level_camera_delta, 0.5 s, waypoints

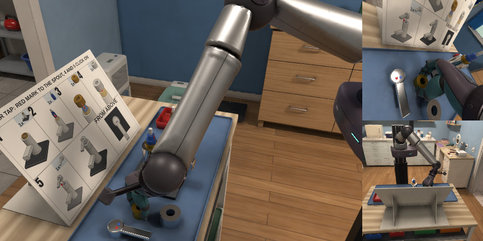R -96 590 497, 0 100 0, -48 0 88, 34, tips 15 23 124, 24 71 125, 6 72 125, -10 40 63, -21 39 57. Base. Camera 614, 0 56 83, 100 0 0

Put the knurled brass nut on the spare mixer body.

R501422507500463500485t502519495i499490498m500490497r500501495l500501496 B500500500
